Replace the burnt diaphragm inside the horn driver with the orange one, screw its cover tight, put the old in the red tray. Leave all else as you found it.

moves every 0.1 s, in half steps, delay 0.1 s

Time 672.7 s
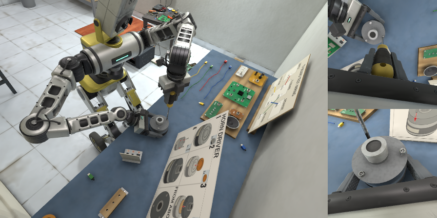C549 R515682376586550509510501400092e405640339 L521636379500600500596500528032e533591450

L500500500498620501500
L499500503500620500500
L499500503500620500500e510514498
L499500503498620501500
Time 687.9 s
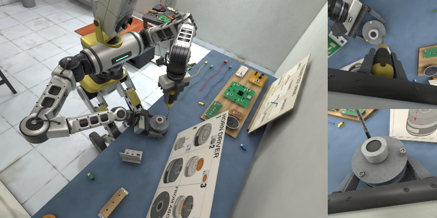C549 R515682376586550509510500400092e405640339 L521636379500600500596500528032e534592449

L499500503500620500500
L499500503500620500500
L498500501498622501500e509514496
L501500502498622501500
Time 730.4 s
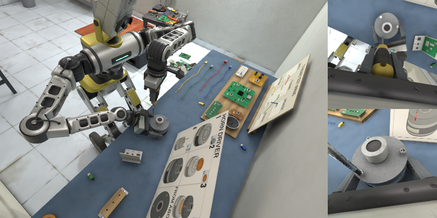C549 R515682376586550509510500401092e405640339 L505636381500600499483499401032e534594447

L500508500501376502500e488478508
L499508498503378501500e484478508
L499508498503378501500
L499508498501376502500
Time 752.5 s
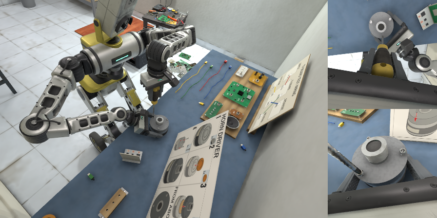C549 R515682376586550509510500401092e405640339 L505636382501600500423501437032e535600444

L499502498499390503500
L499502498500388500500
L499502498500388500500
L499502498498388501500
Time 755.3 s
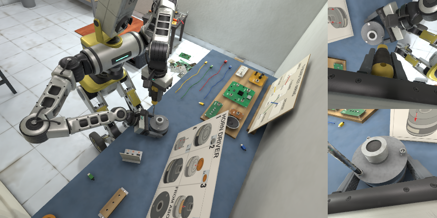C549 R515682376586550509510500401092e405640339 L505636382501600500417501556032e510574453

L504454503500464500500
L515442508
R500498500498500501500 L545448530500504500500
R502498499499500503500 L578458552500512500500e560490551
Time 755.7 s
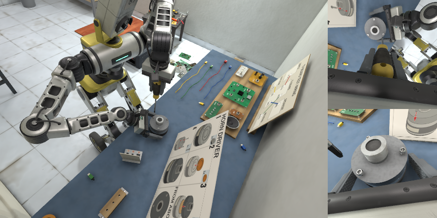C549 R515682376586550508509500400109e405640339 L510625384501600500408501539032e509571457

R503494501497498512500 L598466567500514500500e578496563
R502488499491496524500 L603468568500516500500e581506564
R499480498488494535500 L603468568500516500500e571510562
R497476499486492544500 L602470567500516500500
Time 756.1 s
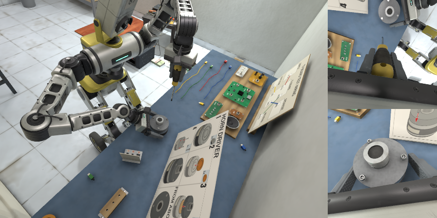C549 R515680376577564507512496401109e411629338 L531618399500600499413500549032e525572471

R497474499485490549500 L597472565502514499500e550516549
R496474502487488548500 L590472559502512499500e548522541
R495476503488488550500 L570478544500510500500e533518528
R494478501488488550500 L545486530500508500500
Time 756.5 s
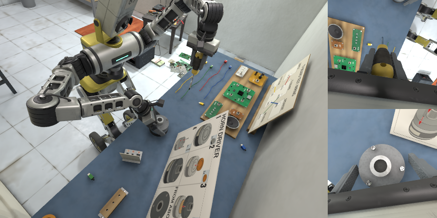C549 R515674376549587504523492403109e424612342 L550612411499600499418500557032e535576480

R494480501491486551500 L522494514
R494482501493486550500 L508498503
R494484501494486549500
R494484501495488545500
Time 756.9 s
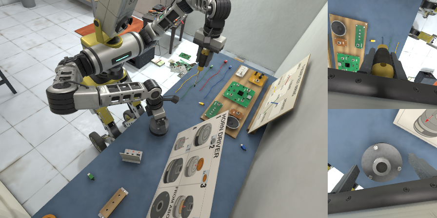C549 R513670376514599502535497406109e439606349 L553612413500600500419500559032e536576481

R496494502496492529500
R498504501497496512460
R497506499500500504460
R499502498500500500460
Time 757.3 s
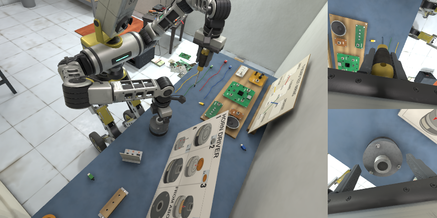C549 R513670376500600500539500408070e446605352 L553612413500600500419500559032e536576481

R500500500499500498460
R500500500500500500463
hold
hold
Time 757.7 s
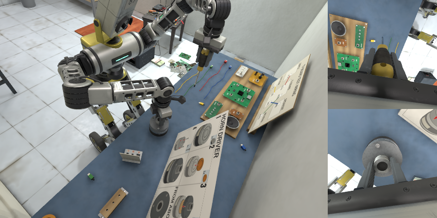C549 R513670376500600500539500408033e445605352 L553612413500600500419500559032e536576481

hold
R500496500
R500492500
hold
R500494500
R500494500
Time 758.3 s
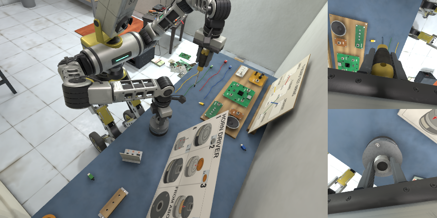C549 R513669376500600500539500408033e445605352 L553612413500600500419500559032e536576481

hold
R500496500
R500494500
hold
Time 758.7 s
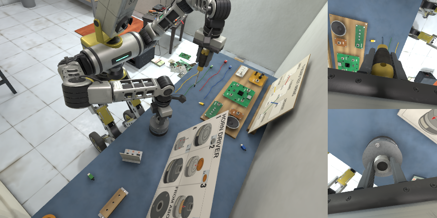C549 R513668376500600500539500408033e445605352 L553612413500600500419500559032e536576481

R500496500
R500496500
hold
hold
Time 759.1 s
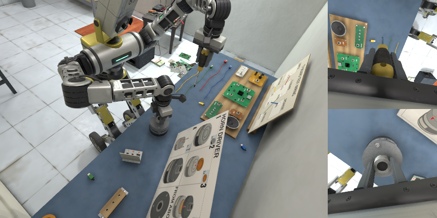C549 R513667376500600500539500408033e445604352 L553612413500600500419500559032e536576481

hold
R500482500
R500466504
R507468523
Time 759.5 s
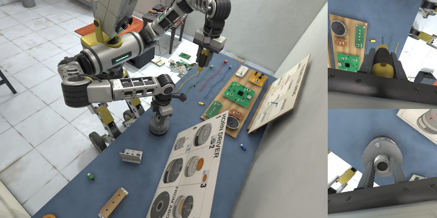C549 R513665376500600500539500408033e445604352 L553612413500600500419500559032e536576481

R513484547
R520500570e536486529
R525510586e547488538
R525516590
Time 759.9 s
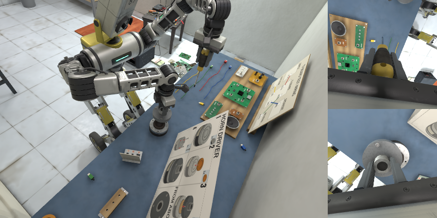C549 R517663390500600500539500408033e452600359 L553612413500600500419500559032e536576481

R525522586
R517546560
R508568531
R502564513
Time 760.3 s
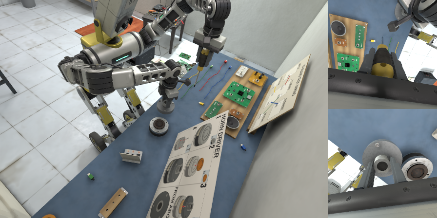C549 R520673403500600500539500408033e461604364 L553612413500600500419500559032e536576481

R500544504
R500526500
R499518498500500500517
R499510498
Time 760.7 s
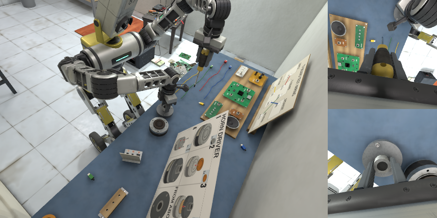C549 R520680404500600500539500408045e463607364 L553612413500600500419500559032e536576481

R500504500
R500500500
hold
hold
R500460496
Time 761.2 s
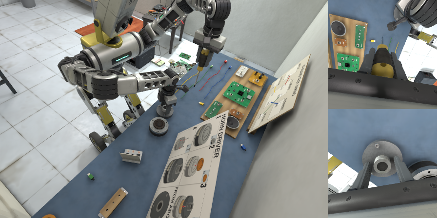C549 R520680404500600500539500408050e463607364 L553612413500600500419500559032e536576481

R497422488500498500506
R489420463500494500500
R482440438500490500510
R478450420500488500500e448482469
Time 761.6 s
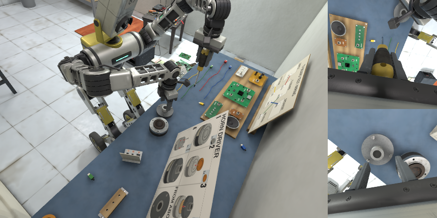C549 R518665396500600500543500409062e456602361 L553612413500600500419500559032e536576481

R476454416500488500506
R475456414500488500500
R478458420500488500500
R485474450498492501500
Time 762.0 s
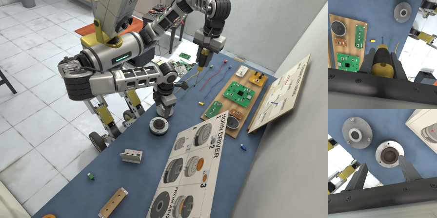C549 R513656378501600501551500414068e445600354 L553612413500600500419500559032e536576481

hold
R502500499
hold
hold
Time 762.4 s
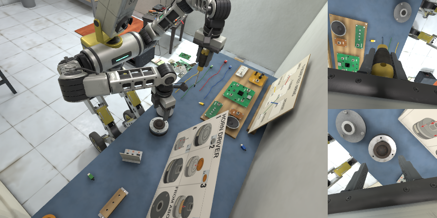C549 R513654376500600500552500414068e444600354 L553612413500600500419500559032e536576481

R501552502500500500506
R501600502500500500507
R500596500
R500560500
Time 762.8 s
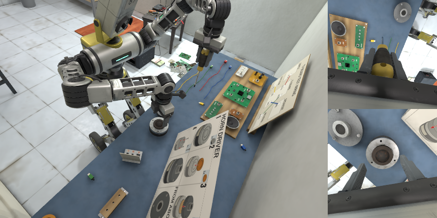C549 R513668376500600500552500414075e445604352 L553612413500600500419500559032e536576481

R500534500
R500522500502500499476
R500510500
R500502500500500500500
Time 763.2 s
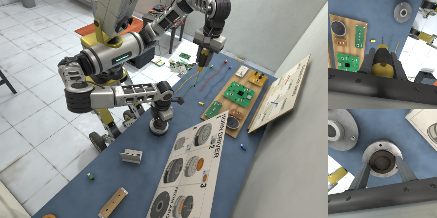C549 R513675376500600500552500414054e446609351 L553612413500600500419500559032e536576481

hold
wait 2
R500492500
R500478500e498484505
R503438501e494468512
